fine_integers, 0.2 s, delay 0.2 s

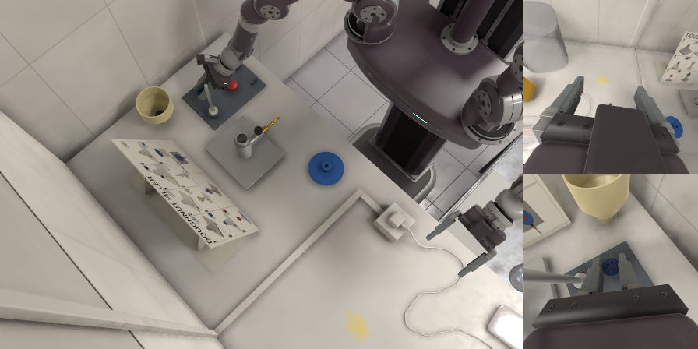R 410 -536 59, 66 -24 -71, -34 -94 0, 29. L 348 333 350, 84 -10 -53, -12 -99 0, 94. Base. Camera 758 218 1506, -19 -26 -95, -73 69 -4
40984,-53594,5899,27483,-4833,11290,2932,34840,33316,35049,26891,-1628,14998,9400,0,0,0

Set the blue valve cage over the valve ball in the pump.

36037,-47176,9986,27937,-3736,11556,14,34781,33366,35057,26899,-1635,14985,9400,2,3,-1
